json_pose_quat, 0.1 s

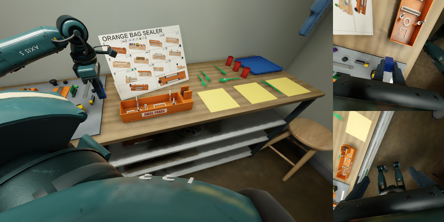R 411 -65 384, 0 0 -100, 0 -100 0, 110. L 279 483 131, 0 1 -100, -61 -79 -1, 21. Base. Head 34 46. Camera 96 46 433, 57 39 -72, 57 -82 0
{"right": {"position": [0.411, -0.065, 0.384], "rotation": [0.000, 1.000, 0.000, 0.000], "gripper": 0.110}, "left": {"position": [0.279, 0.483, 0.131], "rotation": [0.005, -0.947, 0.321, 0.002], "gripper": 0.021}, "base": [0.000, 0.000, 0.000], "head": [0.601, 0.800]}

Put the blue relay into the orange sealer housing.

{"left": {"position": [0.306, 0.436, 0.134], "rotation": [0.005, -0.943, 0.333, 0.002], "gripper": 0.000}}
